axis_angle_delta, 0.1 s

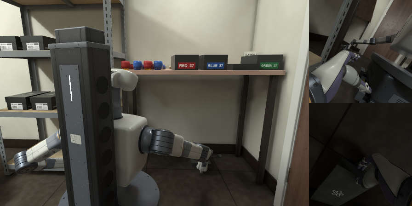R 754 -325 53, 83 35 -44, -44 -10 -89, 29, tips 15 25 124, 24 68 125, 6 71 125, -10 43 56, -22 41 51. L 195 277 195, -45 -86 -24, -79 51 -34, 96, tips 15 12 123, 21 -106 124, 4 -106 125, -13 -107 122, -28 -104 102. Base. Camera -588 -461 854, 90 37 -21, 38 -93 0

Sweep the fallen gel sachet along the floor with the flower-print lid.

right position: -0.2 -0.1 -0.2; rotation: -0.23 0.97 -0.07 0.5; gripper: 1.4; thumb: 0.3 3.9 -1.7; index: -0.3 -1.9 -0.6; middle: -0.1 -2.8 -1.6; ring: 0.0 0.0 0.0; little: 0.1 0.0 0.0
base: 0.0 0.0 0.0
